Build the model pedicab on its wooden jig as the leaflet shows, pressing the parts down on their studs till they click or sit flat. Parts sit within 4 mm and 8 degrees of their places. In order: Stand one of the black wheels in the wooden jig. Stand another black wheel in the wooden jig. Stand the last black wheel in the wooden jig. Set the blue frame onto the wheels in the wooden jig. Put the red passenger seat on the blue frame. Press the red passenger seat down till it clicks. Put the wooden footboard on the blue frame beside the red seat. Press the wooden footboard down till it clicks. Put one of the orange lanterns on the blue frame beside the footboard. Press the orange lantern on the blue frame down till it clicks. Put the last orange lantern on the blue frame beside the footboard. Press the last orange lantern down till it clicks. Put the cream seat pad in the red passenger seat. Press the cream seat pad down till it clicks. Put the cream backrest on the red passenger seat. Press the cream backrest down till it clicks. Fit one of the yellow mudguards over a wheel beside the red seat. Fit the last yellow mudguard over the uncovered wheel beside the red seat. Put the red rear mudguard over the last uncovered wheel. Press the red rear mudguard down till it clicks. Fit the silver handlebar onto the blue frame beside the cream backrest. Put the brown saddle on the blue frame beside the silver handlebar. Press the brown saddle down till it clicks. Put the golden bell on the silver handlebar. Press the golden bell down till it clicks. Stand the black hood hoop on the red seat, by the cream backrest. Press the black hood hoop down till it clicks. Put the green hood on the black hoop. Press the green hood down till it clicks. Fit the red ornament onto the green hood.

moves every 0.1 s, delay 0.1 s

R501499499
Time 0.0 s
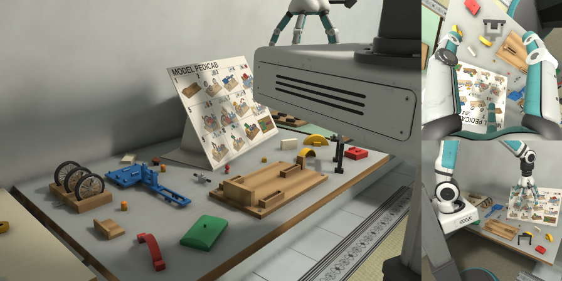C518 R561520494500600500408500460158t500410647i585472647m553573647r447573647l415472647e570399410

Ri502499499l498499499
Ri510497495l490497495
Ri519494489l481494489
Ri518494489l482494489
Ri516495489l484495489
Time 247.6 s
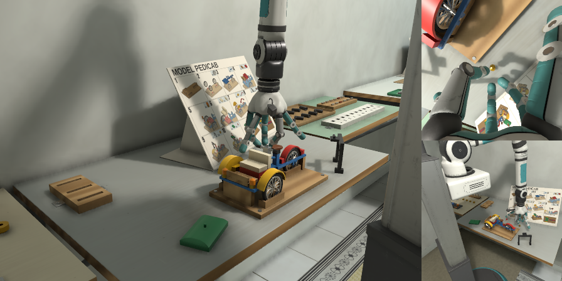C518 R538584495500600499447500585025t500480646i613464629m512517646r488517646l391465633e544420481

Rl496499496
hold
hold
R500506499
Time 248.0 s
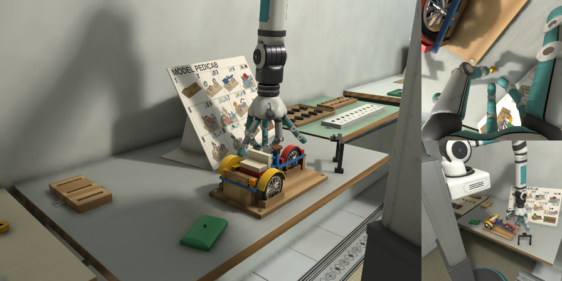C518 R538586495500600500449500586025t500480646i613464629m512517646r488517646l390464632e544422481

R499512499
R500514500
R501513501
R501511499
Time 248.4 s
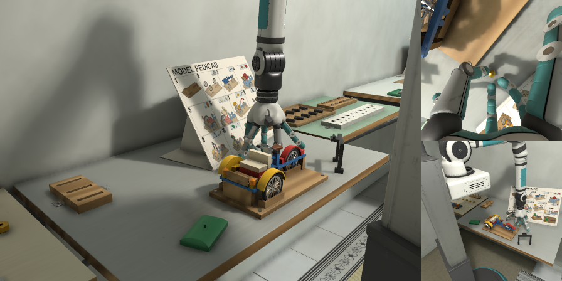C518 R538591495500600500449500586025t500480646i613464629m512517646r488517646l390464632e543427482

R501506499
R501502499
R501500500
hold
hold
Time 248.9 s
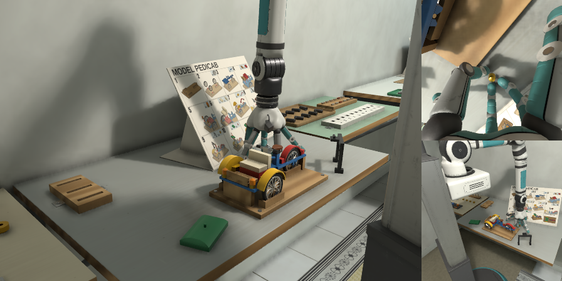C518 R538594495500600500449500586025t500480646i613464629m512517646r488517646l390464632e543430482

Rt500503500m498498500r502498500l497499497
Rt500505500m498496500r503497500
Rm498496500r503496500
Rt500505500m497496500r503496500
Rt500504500m497496500r503496500
Rt500501500m499499500r500499500
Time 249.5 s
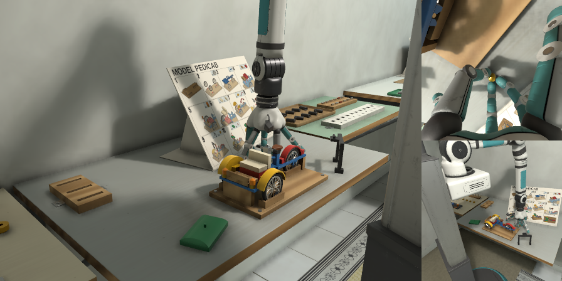C518 R538594495500600500449500586016t500485646i613464629m510513647r491513647l390464632e543430482

Rt500504498i498500502m498497498r502497498l498499498
Rt500507495i494502505m496495496r503495496l501500501
Rt500508495m496494496r504494496l504501504
Ri494502505l506502505
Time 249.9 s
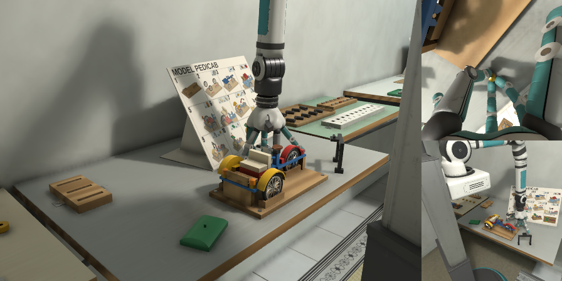C518 R538594495500600500449500586012t500487646i611464631m508511646r492511646l391464633e543430482

Ri494502505m496495497r504495497l506502505
Ri494502505l506502504
Ri494502504
Ri494502504l503501502
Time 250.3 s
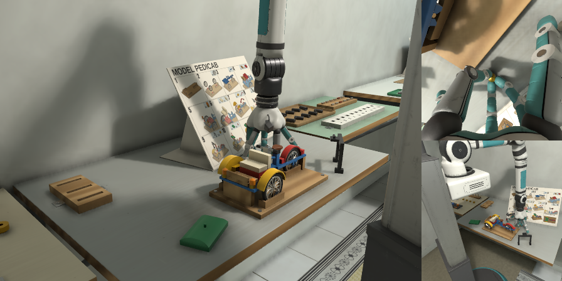C518 R538594495500600500449500586011t500488645i603466637m508511646r492511646l397467638e543430482

Ri494502504l505502503
R501493499i493502504l506502504
R501481499
R500469495
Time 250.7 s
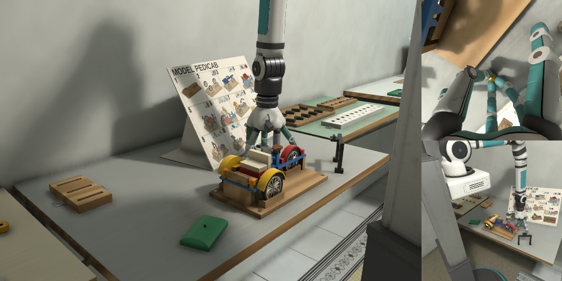C518 R538593495500600500449500586011t500488645i596469642m508511646r492511646l403469642e543429482

R499461488t500506497i497501502
R499459479
R498461471
R496466465
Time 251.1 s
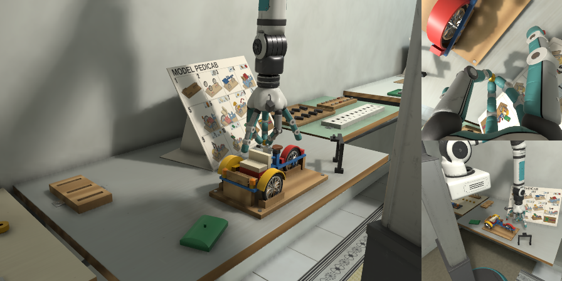C518 R537577490500600501449499586011t500487646i592470644m508511646r492511646l406469643e542413479

R496470461i501500499
R496473458
R496475456
R496479456i498500500
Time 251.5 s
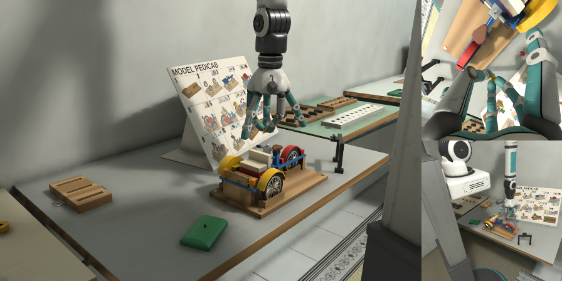C518 R535564474500600501449499586011t500487646i592470644m508511646r492511646l406469643e537399470

R496482455500500501500
R496490459
R497501467
R499510480500500500500
